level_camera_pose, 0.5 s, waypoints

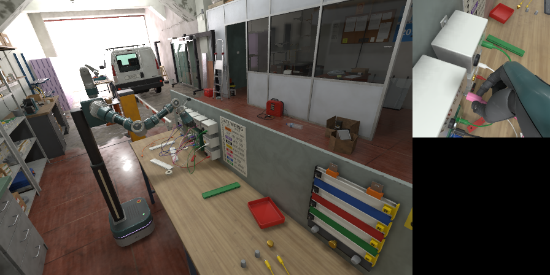R -160 590 1449, 29 89 37, 46 21 -86, 2, tips 16 35 124, 16 60 124, 7 45 62, -10 43 56, -22 42 51. Base. Camera 1763, -5 44 90, 99 11 0
R460648612529589537546521414002t500500500i500500500m500500500r500500500l500500500 B500500500

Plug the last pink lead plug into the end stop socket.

R461647613529589537546521414000t500508498i501492498l501499500
